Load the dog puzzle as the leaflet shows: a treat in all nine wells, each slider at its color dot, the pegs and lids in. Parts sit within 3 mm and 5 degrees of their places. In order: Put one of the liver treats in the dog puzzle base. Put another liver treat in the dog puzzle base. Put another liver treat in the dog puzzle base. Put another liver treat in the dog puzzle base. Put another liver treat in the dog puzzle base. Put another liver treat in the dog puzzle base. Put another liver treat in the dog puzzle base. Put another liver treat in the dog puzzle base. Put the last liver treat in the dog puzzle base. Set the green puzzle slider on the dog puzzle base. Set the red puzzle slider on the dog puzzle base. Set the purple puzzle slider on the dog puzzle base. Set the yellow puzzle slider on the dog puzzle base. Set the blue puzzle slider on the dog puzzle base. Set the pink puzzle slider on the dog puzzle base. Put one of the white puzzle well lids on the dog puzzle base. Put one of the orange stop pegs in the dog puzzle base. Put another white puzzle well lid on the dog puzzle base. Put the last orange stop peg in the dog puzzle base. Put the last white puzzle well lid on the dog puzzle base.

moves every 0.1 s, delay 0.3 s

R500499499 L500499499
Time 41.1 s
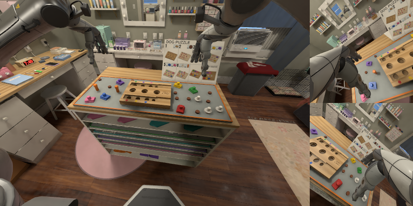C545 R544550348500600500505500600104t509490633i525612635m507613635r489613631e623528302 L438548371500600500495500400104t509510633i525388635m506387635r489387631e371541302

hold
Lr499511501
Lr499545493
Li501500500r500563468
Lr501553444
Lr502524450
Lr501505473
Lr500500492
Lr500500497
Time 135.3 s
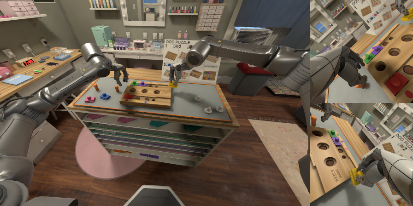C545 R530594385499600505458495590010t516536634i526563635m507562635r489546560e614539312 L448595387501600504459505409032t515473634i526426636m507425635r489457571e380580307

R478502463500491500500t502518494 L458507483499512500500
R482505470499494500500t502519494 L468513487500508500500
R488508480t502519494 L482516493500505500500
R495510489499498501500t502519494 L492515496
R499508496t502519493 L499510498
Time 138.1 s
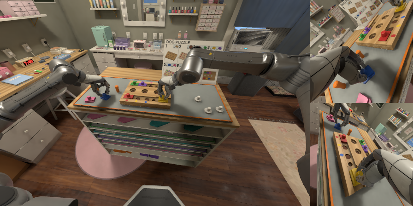C545 R514601360497600505440494580010t516536634i526562635m507562635r489546560e614541313 L421608376503600503435504424021t515469635i526432636m506431635r489457571e360579282

Rt502518493 Lt501489497i499505498m500504498r500500499
Rt502518493 Lt502482493i498509496m500507496r500500497
Rt502518494 Lt502478492i497511496m500510496
R499501499t502518494 Lt502479492r500500497
R497503499t502518494 Lt502480493m499510496r500500497
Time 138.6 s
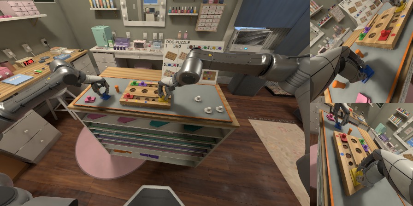C545 R514602360497600505440494580010t516536633i526563635m507562635r489546560e614541313 L421609376503600503435504424012t516464635i526437636m507435635r489457571e360579282

R493503499499500500500t502518494 Lt502480493i498511496r500500497
R488501500t502518493 Lt502480493r500499497
R480499502t502518493 Lt502480493r500499497
R473499503t502519494 Lt501480493r500499497
R465499504t502518494 Lt501480493r500499497
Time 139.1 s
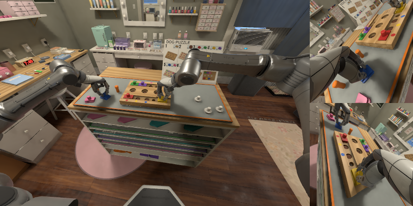C545 R513603361497600504440495580010t516536633i526563635m507562635r489546560e613542314 L421609376503600503435504424010t516463634i525437636m506435635r489457566e360579282

R459499505t502518494e460500519 Lt501480493
R456499504t502518493e460499517 Lt501480493r500499498
R458499504t502518493 Lt501480493r500498499
R464499503t502518494 Lt501480493
R471499503t502518494 Lt501480493
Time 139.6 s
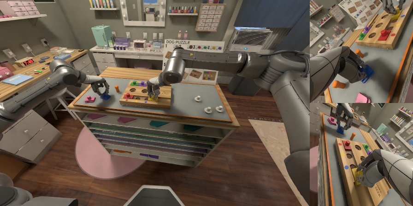C545 R497603363497600503440496580010t516536633i526563635m507562635r489546560e598542321 L421609376503600503435504424010t516463634i526437635m506436635r489455561e360579281

R479499502t502518494 Lt501480493
R486499501501500501500t502517495i498491497m500493497 Lt501480493
R492499500t501508498i499496499m500497499 Lt501480493
R495499500t500500499i500501500m499500500 Lt501480493
Rt500499500m500501500 Lt500480493
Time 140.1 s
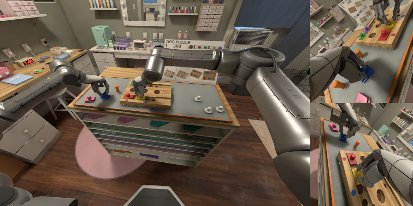C545 R479603365497600503440496580010t516536633i526563635m507562635r489546560e581542327 L421609376503600503435504424010t516463634i526437635m506436635r489453560e360579282

Ri500501500 Lt500480493
Rt500499500i500501500m500501500 Lt500480493
Ri500502500m500502500 Lt500480493
Rt499495500i500507500m500507500r500499502 Lt500480493
Rt499492501i499509500m500510500r500498505 Lt500480493
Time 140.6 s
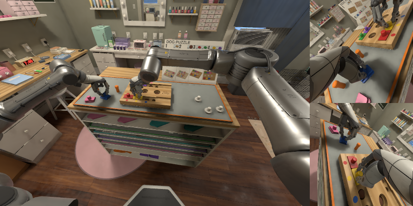C545 R476603366497600504440495580014t516534634i527564635m507563635r489546560e579542328 L421609376503600503435504424010t516463634i526437635m506436635r489453560e360579282

Rt499494501r500499506 Lt500480493
Rt500498500r500499506 Lt500480493
Rr500499506 Lt500480493
R501497498 L501496499t500480493
R502494499 L501493499t500480493
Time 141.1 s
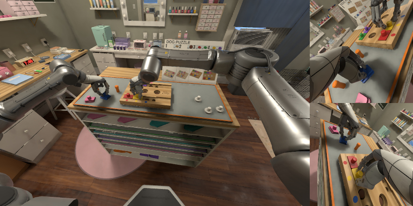C545 R476603366497600504440495580031t515527634i526574635m506574635r489545566e579542328 L421609376503600503435504424010t516463634i526437635m506436635r489453560e360579282

R507489499 L501487498t499480493
R515485499500501500500 L503481498t499480493
R528484500500503500500 L511473497500499500500t499480493
R541486501500506500500 L521468496500498500500t499480493
R551490501500508500500 L534471493500497500500t499480493
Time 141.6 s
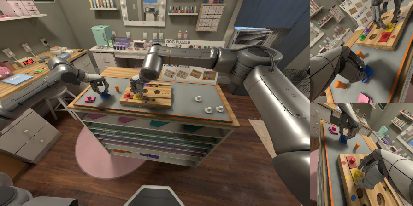C545 R478600366497600504440495580030t515528634i526574635m506574635r489544571e580541327 L421605376503600503435504424010t516463634i526437635m506436635r489453560e360577282

R556494500500510500500 L545477491500496500500t499480493
R558498501499511500500 L552486490500495500500t499480493
R559499501499511499500 L555492490500495500500t499480493
R559499501499511499500 L556497490500495500500t499480493
R558499501499511499500 L556498490501495500500t499480493
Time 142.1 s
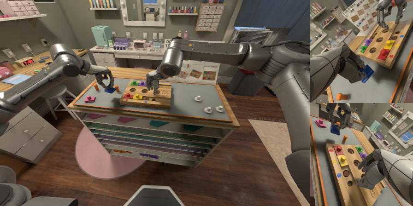C545 R501595366497600505451494587030t515528634i526574635m506574635r489544571e598537321 L437592373503600503440504420010t516463634i526437635m506436635r489453560e363574289

R558500501499511499500 L557499489501496500500t499480493
R559500501500511499500 L557499489500496499500t498480493
R559500501500511500500 L556499489500495499500t498480493
R558500502499511500500 L556499489501495500500t498480493
R557501502499511499500 L556499489501495500500t498480493
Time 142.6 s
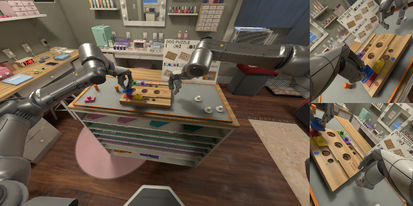C545 R532595367498600504470495595030t515528634i526574635m506574635r489544571e619535308 L466591368502600504447504415010t516463634i526437635m506436635r489453560e377578305

R555504501499510499500 L555499490501495500500t498480493
R547509500500507499500e518500477 L554501490500496500500t498480493
R537513500500505499500 L552503490500496500500t498480493
R522514500 L544505491501497500500t498481493
R510514500 L534508493501498500500t498481493
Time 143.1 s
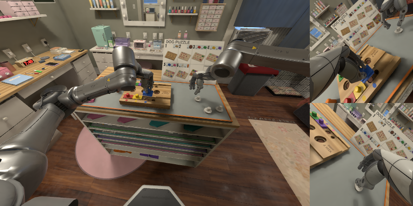C545 R561597368499600504488496599030t515528634i526574635m506574635r489544571e634535292 L495591363502600505456505411010t516463634i526438635m506436635r489453560e400581321

R501510500 L521510495t498480493
R498506499 L510511497500500499500t498480493
L502508498t497481493
L499506498t497481493
R499499499 Lt497481493
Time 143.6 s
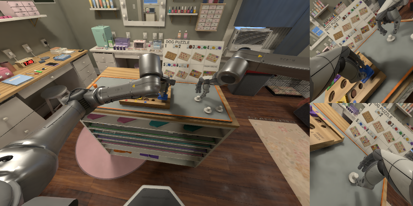C545 R570603369500600504491496600030t515528634i526574635m506574635r489544571e638537286 L513595360502600505459505409010t516463634i526438635m506436635r489453560e420583328

Lt497481493
Lt497481493
Lt497481493
Lt497481493
Lt497481493
Lt497481493
R497498499 L497499499t497481493
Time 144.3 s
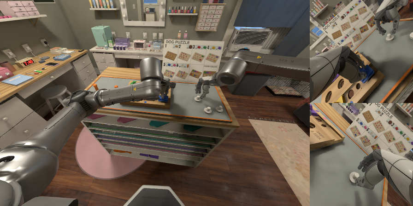C545 R570604369500600504491496600030t515528634i526574635m506574635r489544571e638537287 L514598360502600505459505409010t516463634i526438635m506436635r489453560e421585328

Lt497481493
Lt496481493
Lt496481493
R499499499 Lt496481493
Lt496481493
L499500499500501498500t496481493
L498502499500502497500t496481493
L498504499t496481493
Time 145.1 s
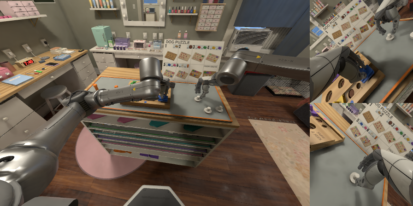C545 R569604369500600504491496600030t515528634i526574635m506574635r489544571e638537287 L513598360502600505459505409010t516463634i526438635m506436635r489453560e420585328

L498506499t496481493
L499507499t496481493
L499505499t496481493
L499502499t496481493
Lt495481493
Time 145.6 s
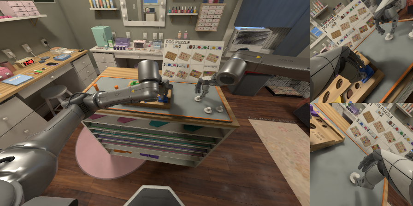C545 R569604369500600504491496600030t515528634i526574635m506574635r489544571e638537287 L513600360505600505457506410010t516463634i526438635m506436635r489453560e418587326

Lt495481493
Lt495481493
L499500499t495481493
L497502500500499501500t495481493
L493503500501498502500t495481493
L488502501501499502500t495481493m501510495
L481500501t495481493
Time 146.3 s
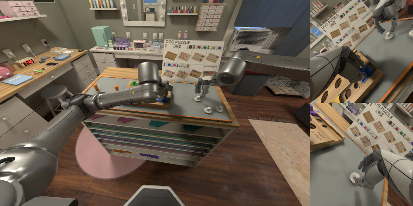C545 R569604369500600504491496600030t515528634i526574635m506574635r489544571e638537287 L513601360505600505458506410010t516463634i526438635m506436635r489453560e418588326

L471499503t495481493
L464499504t495480493m499509496
L463499504t495480492e466497487
L467499503t495480492e470495488
L475499502t495480493
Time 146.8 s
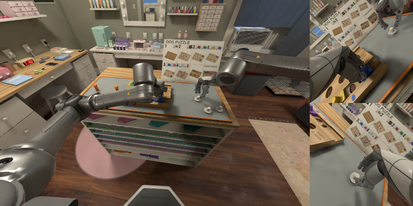C545 R569604369500600504491496600030t515528634i526574635m506574635r489544571e638537287 L507603361503600506459506409010t516463634i526438635m508436635r489453560e411588324

L483499501t496486495i499507497m500507497
L490499501t499496499i500502499m500502499
L494499500t500501500i500499500m500499500
hold
Li499499500m500499500
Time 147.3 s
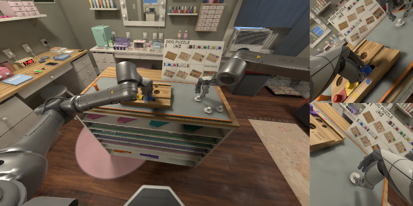C545 R569604369500600504491496600030t515528634i526574635m506574635r489544571e638537287 L491603363503600506459506409010t516463634i526438635m507436635r489453560e398587318

Lt500501500i500499500m500499500
Lt500503500i500496500m500497500
Lt499507500i500490500m500493500r500502504
Lt499507500m500492500r500501505
Lm500495500r500501506
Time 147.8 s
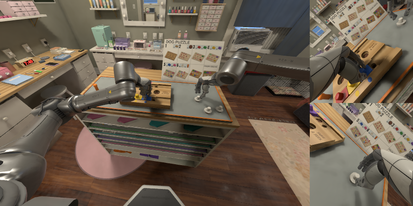C545 R569604369500600504491496600030t515528634i526574635m506574635r489544571e638537287 L489603363503600506459506409015t516465634i526436635m507433635r489453560e397587317

Lr500501506
hold
L499497499r500502504
L498494499
L493490500
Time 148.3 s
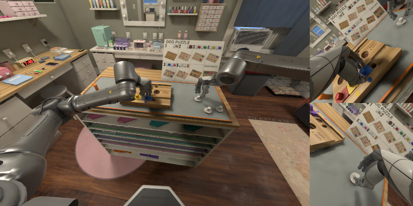C545 R569604369500600504491496600030t515528634i526574635m506574635r489544571e638537287 L489603363502600506459506409031t515473634i526426635m507425635r489455567e397587317

L487486500
L474486500500499500500
L462487501
L451491502499498500500
L445494502499498500500
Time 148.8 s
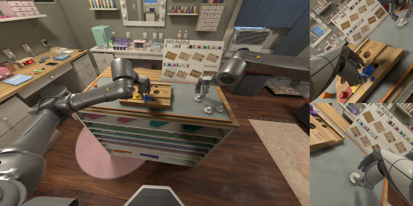C545 R569604369500600504491496600030t515528634i526574635m506574635r489544571e638537287 L487599364502600506459506409031t515473634i526426635m507425635r489457571e395584317

L443497502499498500500
L443498502500497500500
L444499502500497500500
L444500502499498501500
L443500502499498501500
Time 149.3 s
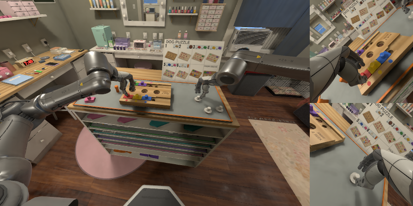C545 R569604369500600504491496600030t515528634i526574635m506574635r489544571e638537287 L462595365503600505461505408031t515473634i526426635m507425635r489457571e376579304

L443499503499497500500
L444499503500497500500
L444500502500497500500
L445502502
L447504502500498501500
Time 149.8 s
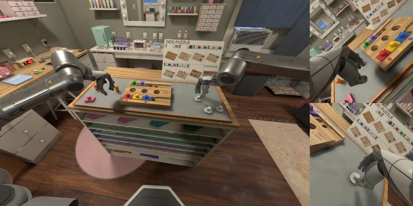C545 R569604369500600504491496600030t515528634i526574635m506574635r489544571e638537287 L432595367502600504465504406031t515473634i526426635m507425635r489457571e359572283

L455508502499498501500
L465512501
L479513500
L491513499
L498510499
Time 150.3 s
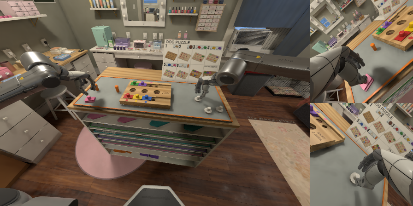C545 R569604369500600504491496600030t515528634i526574635m506574635r489544571e639537287 L407597369502600504469504405031t515473634i526426635m507425635r489457571e351564268

L500506499
hold
hold
hold
hold
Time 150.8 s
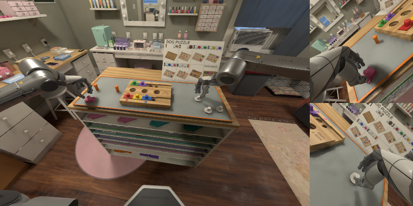C545 R569604369500600504491496600030t515528634i526574635m506574635r489544571e639537287 L399603369502600503469503405031t515473634i526426635m507425635r489457571e350565265

hold
L502499499
hold
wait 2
L502502499501500500500
L502505499t500498500i500502500m500502500
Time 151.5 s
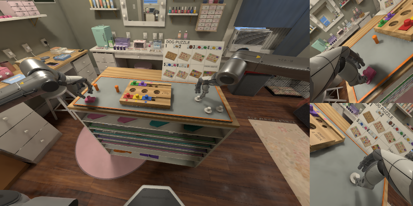C545 R569604369500600504491496600030t515528634i526574635m506574635r489544571e638537287 L399604369502600503469503405031t515473634i526426635m507425635r489457571e351565265

L502508498t501495500i500505500m500505500
L501510499i500505500m500505500
L501508499t501496500i500505500m500505500
L500505499t501496500i500505500m500505500
Li500505500m500505500
Lt501496500i500506500m500505500
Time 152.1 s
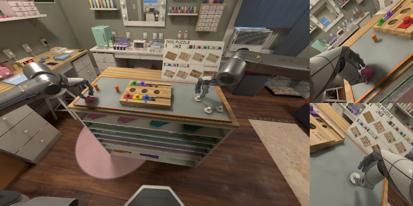C545 R569604369500600504491496600030t515528634i526574635m506574635r489544571e638537287 L400607369502600504469504405023t515469634i526430635m507430635r489457571e351568264

Lt501496500i500505500m500503500
Lt500495499i499502499m500503499
Lt501490497i499503498m500505497r500500497
L500497499t501485495i498505497m499507496
L501494499t501487496r500500497
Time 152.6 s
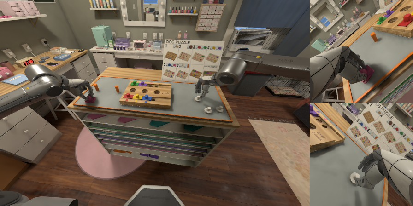C545 R569604369500600504491496600030t515528634i526574635m506574635r489544571e639537287 L399609369502600504469504405013t516466635i526437636m507435636r489457571e351568264

L505489499t501486496i499507498m499508497r500500497
L511485501t501487496m500508497r500500497
L523483504t501487496r500499497
L536485506500501500500t500487496r500499497
L546488509500502500500t500487496r500499497
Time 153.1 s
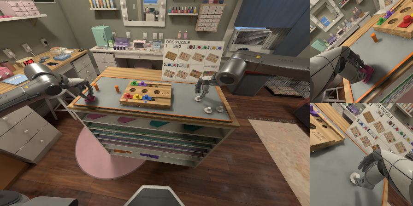C545 R569604369500600504491496600030t515528634i526574635m506574635r489544571e639537287 L400607369502600504469504405011t516463634i525437635m506436635r489457567e351568265

L551490510500504500500t501484495i498507498m500509496r500499497
L554492510501504500500t501482494i498508498m500510496
L554494510501504500500t501480493i498509497m500511495r500499498
L554494510501504500500t501482494i498508497m499510496r500498499
L554494510500504499500t501480493i498509496m499511495
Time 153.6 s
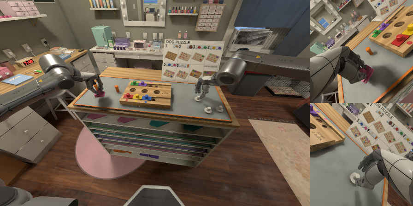C545 R569604369500600504491496600030t515528634i526574635m506574635r489544571e638537287 L419600373502600503467504406011t516463634i526438635m507436635r489455562e357572279

L554495510500504499500t501480493
L554495510500504499500t500483494i498507497m500509496
L554495510501504500500t500487496i499505499m500508497
L553495510501504500500t500486495i499506498
L553495510501504499500t500486495
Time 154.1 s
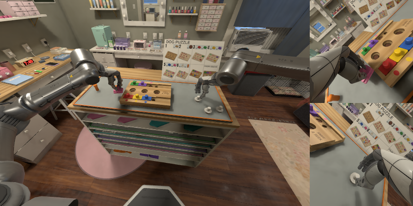C545 R569604369500600504491496600030t515528634i526574635m506574635r489544571e638537287 L447598379502600503460504408010t516463634i526438635m506436635r489453560e372578300

L553494510501504499500t500484494i498507497m500510495
L553494510501504499500t500481493i498508497m500511495
L553495510500504500500t500480493
L553495511500504500500t500480493
L553495511501504499500t500480493e544493520
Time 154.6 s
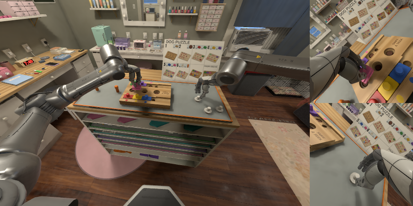C545 R569604369500600504491496600030t515528634i526574635m506574635r489544571e638537287 L476595385503600504453504412010t516463634i526438635m506436635r489453560e392580317

L551497510501503499500t500480493
L547498509501503499500t500481493
L540501507t500481493
L531504506t500481493
L518507504t500481493
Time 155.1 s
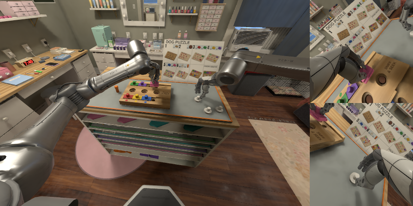C545 R569604369500600504491496600030t515528634i526574635m506574635r489544571e638537287 L504594391503600503447504415010t516463634i526438635m507436635r489453560e416577329

L508509501t499481493
L501507500t499484495i498507498m500510496
L499504499t498487496i499505498m500508496
L499502499t498487496
L499500499t498487495
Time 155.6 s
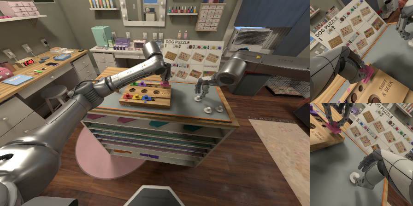C545 R569604369500600504491496600030t515528634i526574635m506574635r489544571e638537287 L518597394503600503446504416010t516463634i526438635m507436635r489453560e428577331

Lt498486496
Lt498486496
Lt498486496
Lt498486496
L498499499t498486496
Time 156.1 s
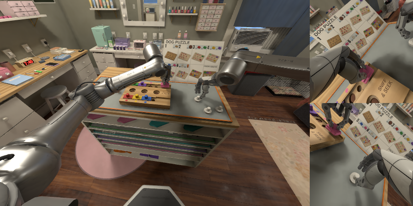C545 R569604369500600504491496600030t515528634i526574635m506574635r489544571e638537287 L519598394503600503446505416011t516464634i526438635m507436635r489453560e428578331

L497499499t498486496
Lt498486495
Lt498486495
Lt498486495
Lt498486496
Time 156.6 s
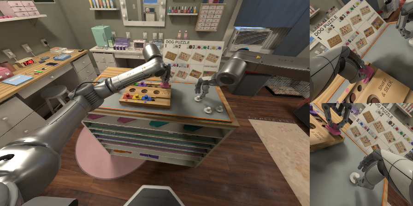C545 R569604369500600504491496600030t515528634i526574635m506574635r489544571e638537287 L518598394504600503446505416011t516464634i526438635m507436635r489453560e428578331

R499500498 L499499498500502500500t498486496
R499503498500501500500 L500500498499505501500t498486496i498504499
R499507498t500502501i500496500m500496500 L500502498499506501500t498486496
R499510499t500503501i500495500m500495500 L500505499t498486495
R499509499t501504500i500495500m500495500 L499507499t498486495i499505498
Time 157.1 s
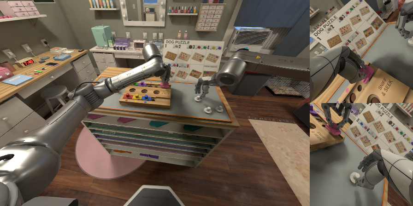C545 R569605368500600504491496600030t515528634i526574635m506574635r489544571e638537287 L518598393503600503444504417011t516464634i526438635m507436635r489453560e428578331

R499506499t501505500i500495500m500495500 L498507499t498486495
R499503498t501505500i500495500m500495500 L498504499t498487495
Ri500494500m500495500 L499501499t498487496
R499500499t501504500i500494500m500495500 Lt498487496
Rt501505500m500496500 Lt498486496
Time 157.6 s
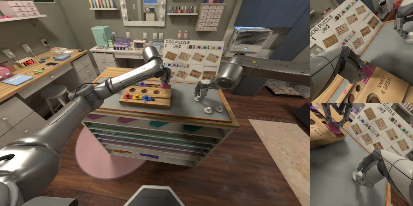C545 R569609368500600504492496600019t516532634i526567636m506567636r489544571e638539288 L518602393503600502441503419011t516463634i526438635m507436635r489453560e428579331

Rt500504499i499498499m500498499 Lt498486496
Rt501512496i499495497m500496497r500500498 Lt498486496
Rt502519493i498491496m500492495r500500497 L498500499t498486496
Rt502519493r500500497 L496502499t498486496
Rt502519493i498490496m500491496r500500497 L493503499t498486495
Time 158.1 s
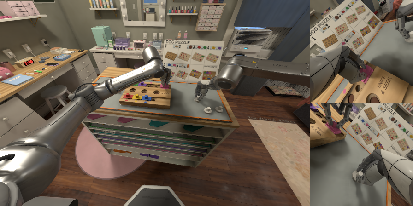C545 R569610368500600504492496600011t516535635i526563636m506563636r489544571e638540288 L518602394503600502441503419011t516464634i526438635m507436635r489453560e428579331

R499498499t501519493i498489496r500500497 L488502500t497486495
Rt501519493m499491496r500500497 L482500502t497486495
Rt501519493r500501497 L472499503t497487496
Rt501519493r500501497 L464499504t497487496
Rt501518493r500501497 L462499504t497486496e472498493
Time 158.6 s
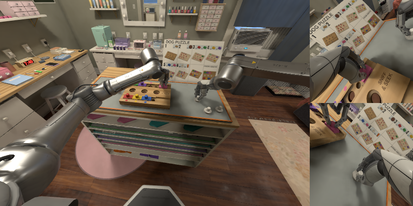C545 R569610368500600504492496600009t516537634i526562635m507563635r489544566e638540288 L515603394503600502441503419011t516463634i526438635m507436635r489453560e425580330

Rt501518493r500501497 L465499504t497485495m499509496
Rt501518493r500501498 L474499502t497486495i499504499
Rt501518494r500501499 L482499501t498490496i499503499m500507497
Rt501518494r500501499 L489500500t499497499i500501500m500502499
Rt501518494 L493499500t500501500i500500499m501500500
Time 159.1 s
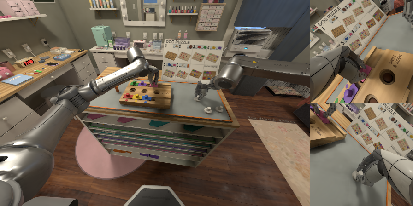C545 R569609368500600504492496600008t517538633i526562635m506563635r489545561e638540288 L498603396503600503441504419011t516463634i526438635m507436635r489453560e413580327

Rt501518493 Li500499500m500499500
Rt501518493 Lt500501500i500499500m500499500
Rt501518493 L499499499i500499500m500499500
Rt501518493 Lt500503500i500497500m500497500
Rt501518493 Lt499507500i500492500m500493500r500501503
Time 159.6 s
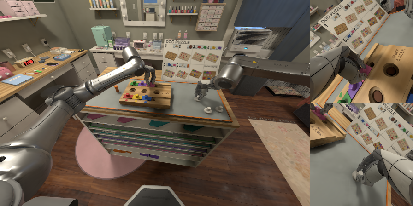C545 R569609368500600504492496600008t517538634i526562635m506563635r489546560e638540288 L494603397503600502441503419014t516465634i526436635m507434635r489453560e409580325

Rt501518494 Lt499507500i500491500m500492500r500501506
Rt501518494 Lm500495500
Rt501518494 Lr500501506
Rt501518493 Li499498500m500499500r500502504
R499496499t501518493 L499497499t500501500r500502504
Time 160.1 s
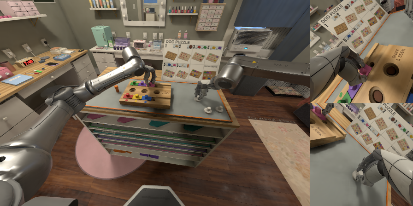C545 R569609368500600504492496600008t517538633i526562635m506563635r489546560e638540288 L494603397503600502441503419029t515472634i526428635m507426635r489454565e409580325

R498493499t501518493 L497493499t500501500m500499500
R493489500t500518493 L492488498
R485486501t500518493 L484485497501499500500
R472485503t500518494 L470485496500498500500
R460485504501500500500t500518494 L458487494500496500500
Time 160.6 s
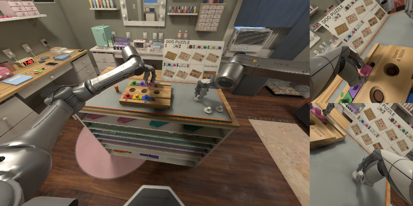C545 R569608368500600504492496600008t517538633i526562635m506563635r489546560e638539287 L493601397503600502441503419033t515474634i525425635m507425635r489457571e409579325

R451487506t500518494 L448491493500495500500
R446488506t500518493e465496536 L444495492500494500500
R444489507t500518493 L443496493500494500500
R445489506t500518493 L443498493499494500500
R446490507t500518493 L444500492499494501500
